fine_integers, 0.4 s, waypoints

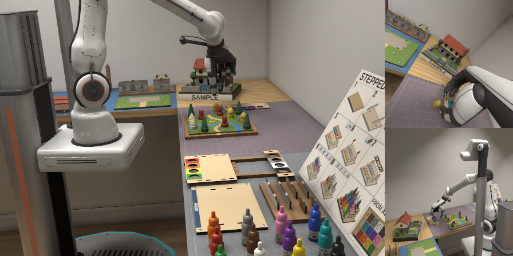R 453 329 94, -1 -1 -100, 18 98 -2, 40, tips 21 35 176, 33 97 178, 9 97 178, -14 57 94, -30 55 84. Base. Camera 542 -1332 464, -11 95 -30, 99 10 -5
45315,32917,9382,-2752,-31194,226,4045,2108,3533,17620,3335,9698,17825,940,9717,17777,-1428,5682,9354,-3027,5536,8442,0,0,0

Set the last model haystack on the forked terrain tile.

45438,33037,6048,-2791,-31285,-17,4028,2122,3525,17619,3332,9700,17822,943,9718,17773,-1434,5681,9338,-2995,5546,8408,-1,3,0
